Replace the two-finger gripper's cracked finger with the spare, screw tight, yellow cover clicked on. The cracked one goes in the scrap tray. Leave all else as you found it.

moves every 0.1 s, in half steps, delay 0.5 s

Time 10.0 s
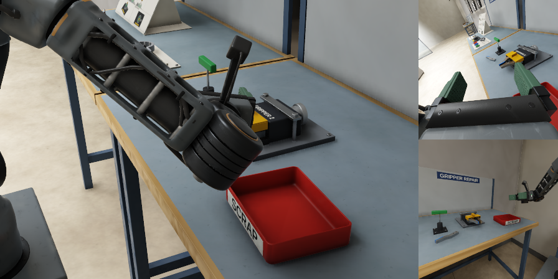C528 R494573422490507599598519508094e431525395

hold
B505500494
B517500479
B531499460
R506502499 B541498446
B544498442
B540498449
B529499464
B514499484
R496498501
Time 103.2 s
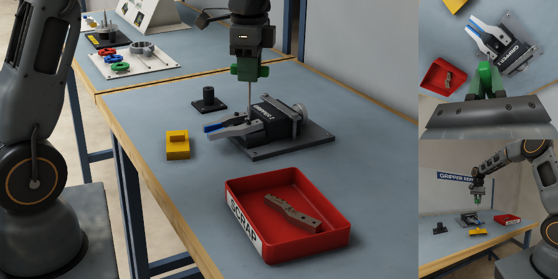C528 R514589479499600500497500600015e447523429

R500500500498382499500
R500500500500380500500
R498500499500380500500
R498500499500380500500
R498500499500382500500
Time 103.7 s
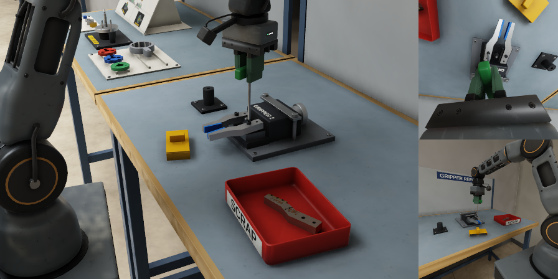C528 R514589479499600499414500551015e447523430

R500500500500380500500
R500500500498380499500
R500502500499388497500
R498506499500422500500
R498508499500464500500
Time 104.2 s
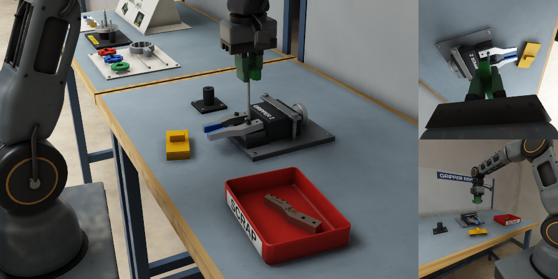C528 R514589479500600500417500445015e447523429

R500510500500510500500
R502508501500540500500
R500506500502534501500
hold
R500504500500502500500
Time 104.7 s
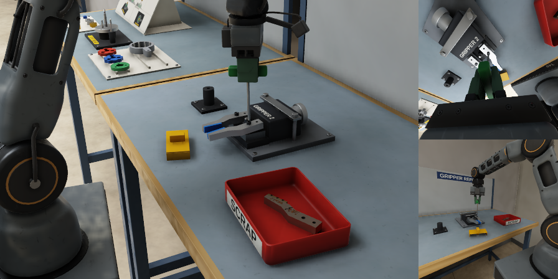C528 R513590479500600500492500400015e446523429

hold
R500504500500508500500
R500504500500550500500
R502504501500594500500
R502504501502614501500
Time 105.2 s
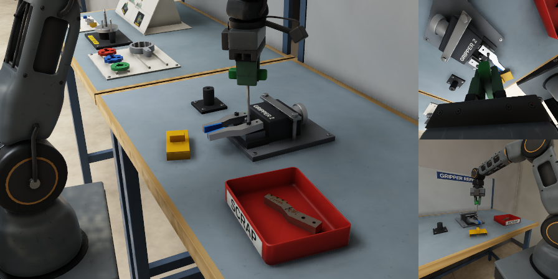C528 R513591479501600500474500404015e447523429

R502504501502620501500
R502504501500620500500
R502504501500620500500
R503504499502620501500
R503504499502620501500
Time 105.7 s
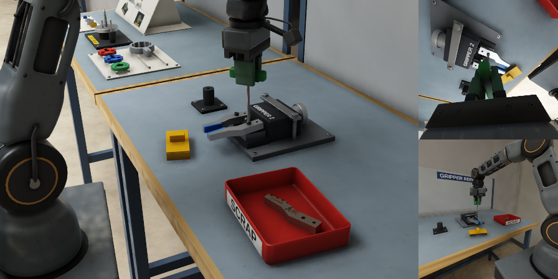C528 R514591479501600500433500426015e447523430

R503504499500620500500
R502504501500620500500
R501504498500620500500
R501504498500620500500
R501504498500620500500
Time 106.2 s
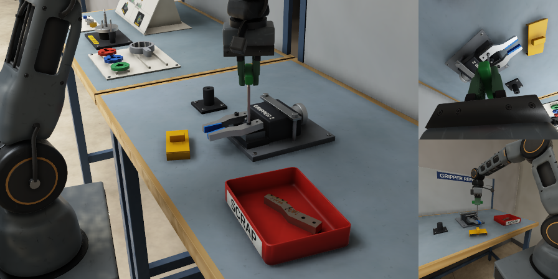C528 R514591479500600500404500526015e447523430

R501504498500620500500
R501504498500620500500
R501504498502620501500
R501504498502620501500
R501504498500620500500
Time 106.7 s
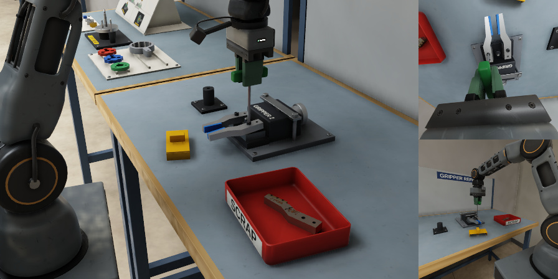C528 R514591479499600500492500600015e447523430

R500504500500620500500
R500504500500620500500
R500504500500620500500
R500504500500618500500
R500504500500608500500
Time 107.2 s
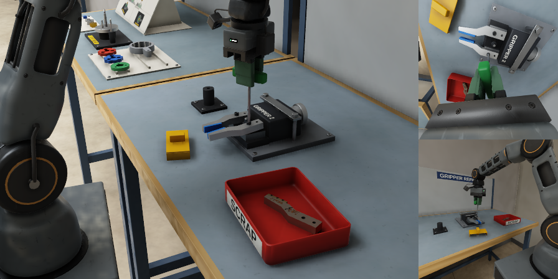C528 R514591478499600501579500561015e447523429

R500502500500588500500
R500496500500552500500
R500490500500510500500
R501486498500454500500
R501490498500406500500
